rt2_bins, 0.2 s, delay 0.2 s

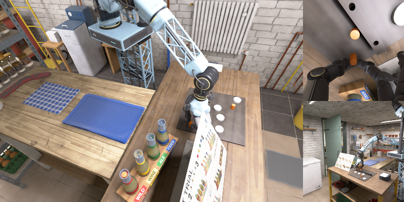R 266 799 48, 14 -6 -99, 37 93 -1, 14, tips 0 -20 175, 30 109 168, 0 17 178, -30 112 167. Base. Camera 742 1009 776, -47 -48 -74, -65 76 -8

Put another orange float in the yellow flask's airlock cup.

0 133 113 150 128 128 128 255 128 128 128 128 126 129 128 128 128 128 133 126 128 128 128
